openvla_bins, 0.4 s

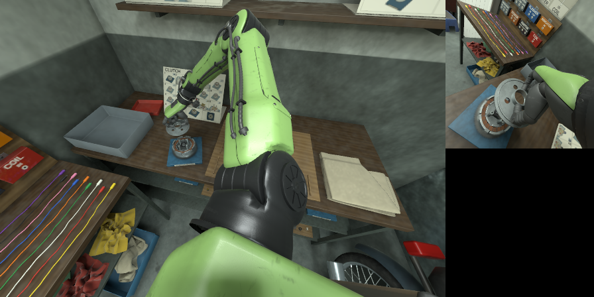R -216 -104 714, -1 61 79, -98 17 -14, 20, tips 17 22 106, 17 70 108, 7 45 62, -10 42 56. Base. Head -66 52. Camera 698, 0 -61 -79

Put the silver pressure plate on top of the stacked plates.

129 139 141 128 128 128 14 128 128 128 128 128 128 128 128 128 128 128 128 128 128 128 128 128
